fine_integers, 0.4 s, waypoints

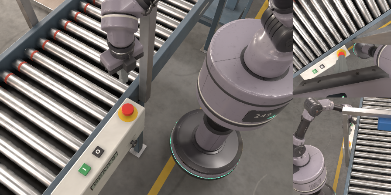R 10 -467 1047, -6 0 -100, -41 91 2, 0. Camera 472 -516 1726, -48 13 -86, 22 98 3
979,-46684,104708,6545,-30067,-147,0

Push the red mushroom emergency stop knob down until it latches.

3739,-46535,90665,10200,-28602,75,37
